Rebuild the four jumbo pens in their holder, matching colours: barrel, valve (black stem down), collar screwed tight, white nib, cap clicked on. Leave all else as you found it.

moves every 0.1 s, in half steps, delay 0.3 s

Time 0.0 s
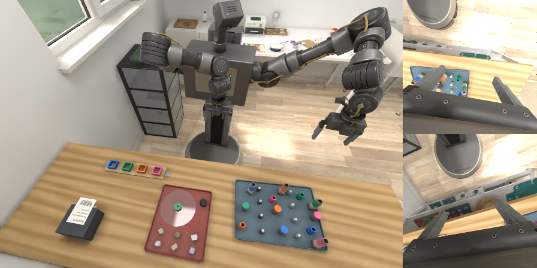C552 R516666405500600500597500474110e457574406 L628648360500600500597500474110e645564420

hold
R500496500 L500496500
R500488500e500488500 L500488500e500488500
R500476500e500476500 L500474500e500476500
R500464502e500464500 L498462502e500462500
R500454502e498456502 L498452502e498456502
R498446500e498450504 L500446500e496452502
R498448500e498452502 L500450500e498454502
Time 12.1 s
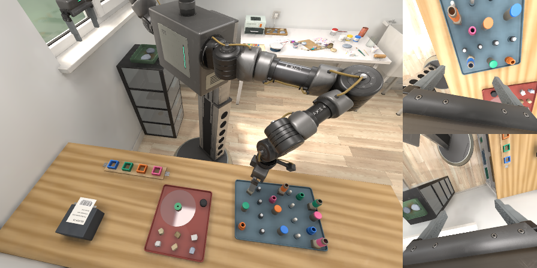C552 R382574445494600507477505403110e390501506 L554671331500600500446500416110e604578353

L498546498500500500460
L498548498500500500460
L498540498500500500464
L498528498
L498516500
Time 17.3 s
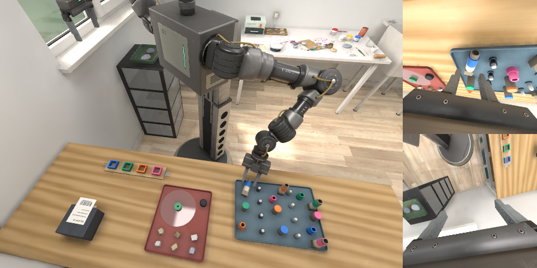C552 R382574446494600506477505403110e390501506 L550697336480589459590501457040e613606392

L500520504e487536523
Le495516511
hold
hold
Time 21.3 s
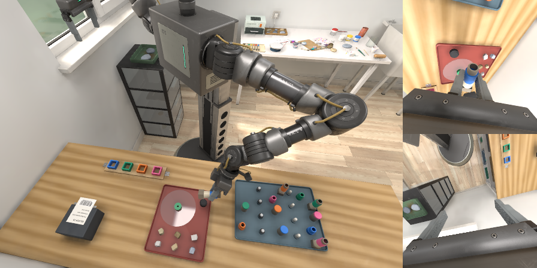C552 R382574445494600507477505403110e390501506 L503674312457585469480458412025e589586334

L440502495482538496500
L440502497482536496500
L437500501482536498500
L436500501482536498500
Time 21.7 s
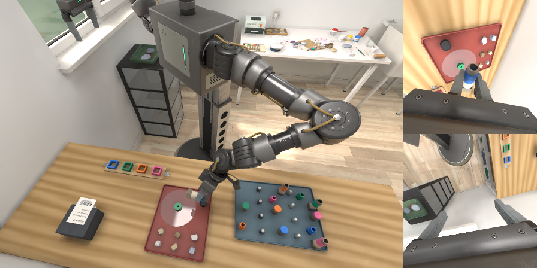C552 R382574445494600507477505403110e390501506 L491674311452583471457449425025e579586326

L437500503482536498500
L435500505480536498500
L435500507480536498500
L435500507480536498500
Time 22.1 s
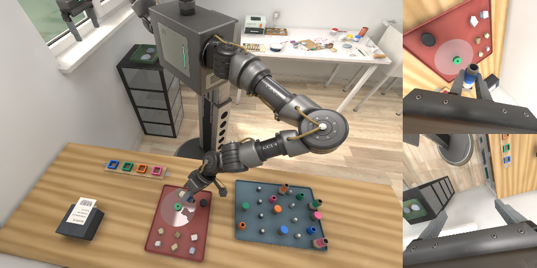C552 R382574445494600507477505403110e390501506 L478674311446580474440442445025e569586319

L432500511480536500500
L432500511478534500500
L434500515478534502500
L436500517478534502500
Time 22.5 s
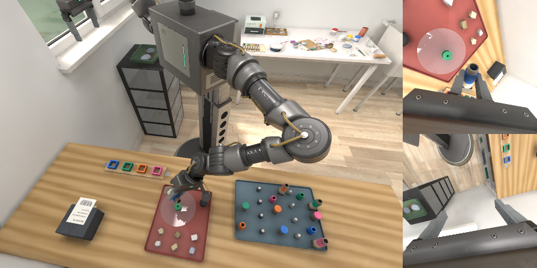C552 R382574445494600507477505403110e390501506 L465675312442578477428437470025e558587313

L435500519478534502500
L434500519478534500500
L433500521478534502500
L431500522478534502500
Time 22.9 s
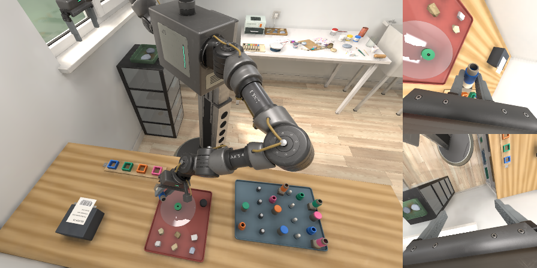C552 R382574445494600507477505403110e390501506 L452675315436574480425434498025e547589310

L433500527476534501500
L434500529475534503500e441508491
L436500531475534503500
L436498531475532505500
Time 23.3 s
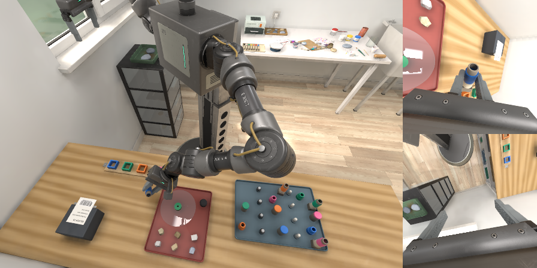C552 R382574445494600507477505403110e390501506 L438675320431571485428436526025e535592307

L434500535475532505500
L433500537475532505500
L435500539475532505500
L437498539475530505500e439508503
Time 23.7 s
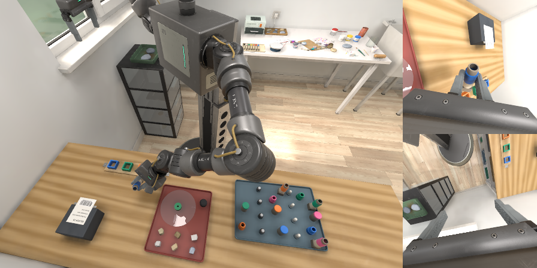C552 R382574445494600507477505403110e390501505 L425675326426567489439441552025e523594307

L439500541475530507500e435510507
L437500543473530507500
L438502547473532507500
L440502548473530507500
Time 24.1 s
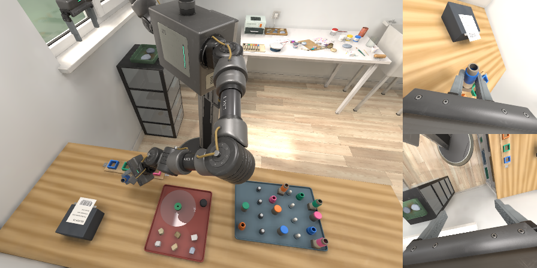C552 R382574445494600507477505403110e390501506 L412675334422562495455450574025e510597308

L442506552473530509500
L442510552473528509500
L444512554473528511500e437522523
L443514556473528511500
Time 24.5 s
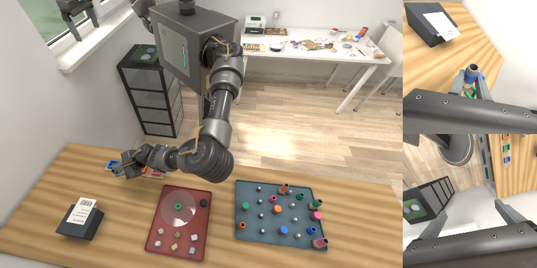C552 R382574445494600507477505403110e390501506 L400676344418558500475464590025e498601311

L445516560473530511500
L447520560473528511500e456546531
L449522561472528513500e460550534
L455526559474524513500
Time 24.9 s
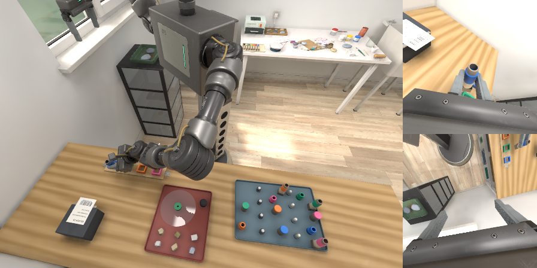C552 R382574445494600507477505403110e390501506 L389679355415552507496480598025e486605316

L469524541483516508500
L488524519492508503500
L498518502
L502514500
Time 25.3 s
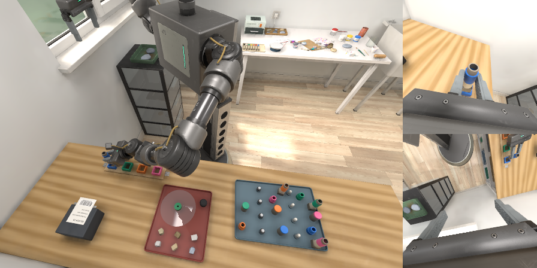C552 R382574445494600507477505403110e390501506 L379683367413547514515499599025e478614323

hold
L500502500
hold
hold
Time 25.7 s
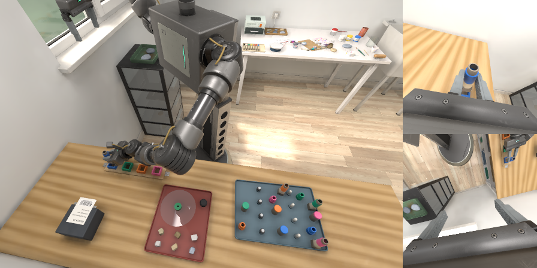C552 R382574445494600507477505403110e390501506 L378687368413547514517501599025e477616324

hold
L500502496500498500500
L501504492
L499512492
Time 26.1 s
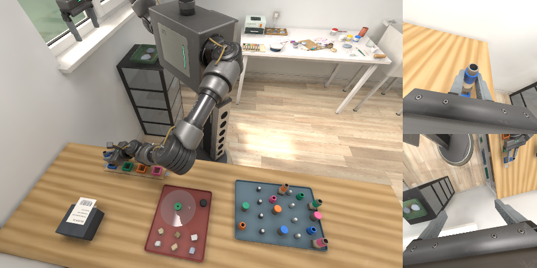C552 R382574445494600507477505403110e390501506 L378687368413547514517501599025e477616324

L499518494
L500524498
L502524500
L502524500
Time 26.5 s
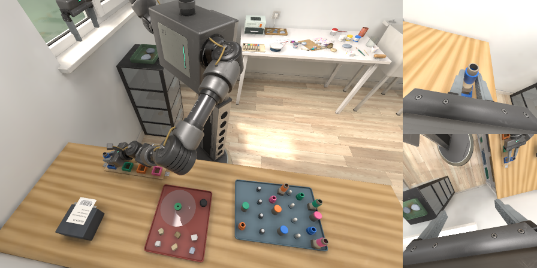C552 R382574445494600507477505403110e390501506 L378689367413547514516501599025e477617325

L500520500
L500516500
L500510502
hold
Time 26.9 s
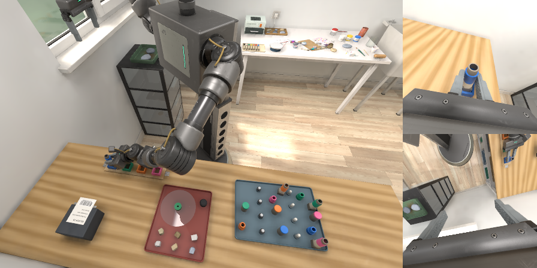C552 R382574445494600507477505403110e390501506 L378694367413547514516501599025e477621327

L500500500
hold
hold
L500500500500500500518
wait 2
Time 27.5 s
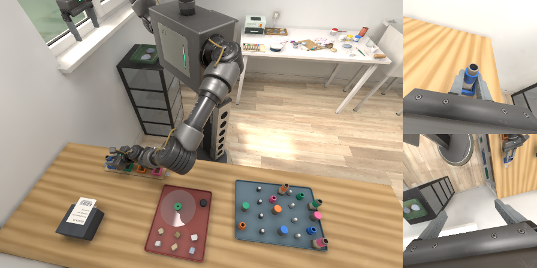C552 R382574445494600507477505403110e390501506 L378695367412546514516501599025e477622327

hold
L500500500
hold
hold
hold
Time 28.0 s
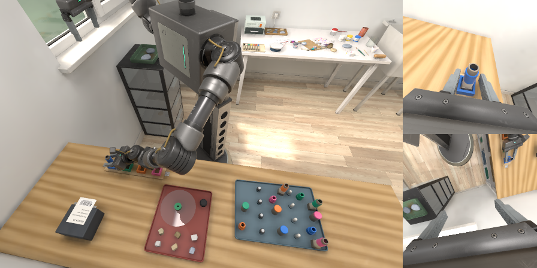C552 R382574445494600507477505403110e390501506 L378695367413546514516501599043e477622327

L506496499
L516492498
L533484496
L547474493
L559454491e563478461
L570440486500498500500
L579450463501492494500
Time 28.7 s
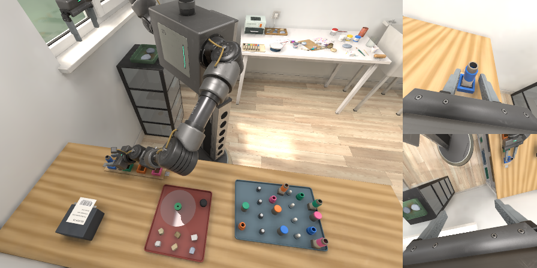C552 R382574445494600507477505403110e390501506 L382693366413547513516501599043e482620324

L584472437502484486500
L587486421502480482500
L590490419504478480500e578446466
L593490422504478480500e582450473
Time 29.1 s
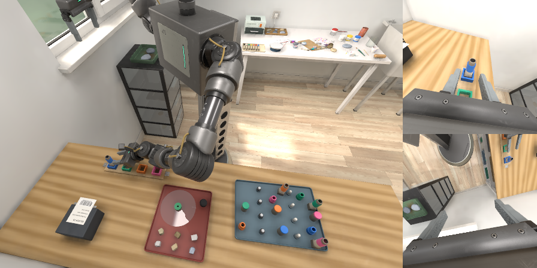C552 R382574445494600506477505403110e390501506 L396683361413549510512500599043e497613315

L593490424504478482500e595462480
L597490428504476482500e600468487
L598492430506476483500e593464492
L600490433506476483500e589458496
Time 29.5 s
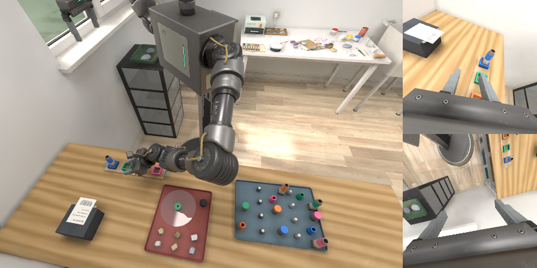C552 R382574445494600507477505403110e390501506 L414681344420560499497498600043e514604309

L602492435508474485500e586458502
L603492439508474485500
L605494443508474485500
L607494446508474485500
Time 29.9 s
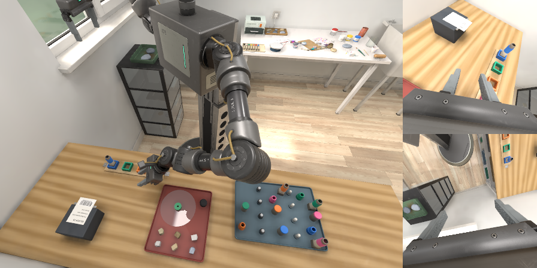C552 R382574445494600507477505403110e390501506 L434679330428569489480495598043e533596308

L608494448508472485500
L610494448510472485500
L610494452510472487500
L612494456510470487500
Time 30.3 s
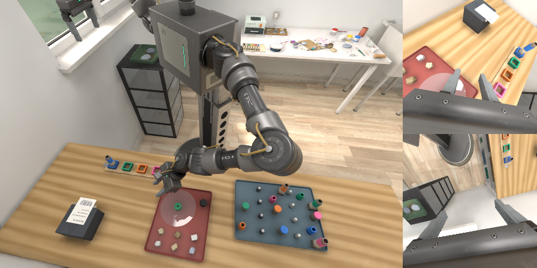C552 R382574445494600507477505403110e390501506 L455678319438576480462493592043e551590311

L613496460510470487500
L613496462509470489500
L617498465509468489500
L618498469511466489500
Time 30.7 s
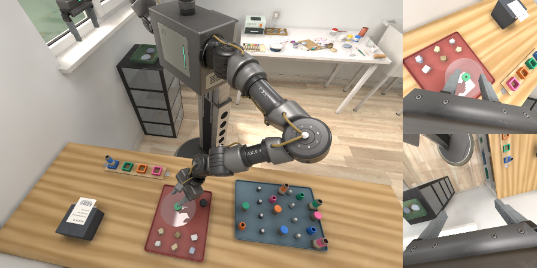C552 R382574445494600507477505403110e390501506 L477677309450583474443492582043e569586319

L618496471511466489500
L616498475511466491500
L617498479511466491500
L619500483511464491500e552500556
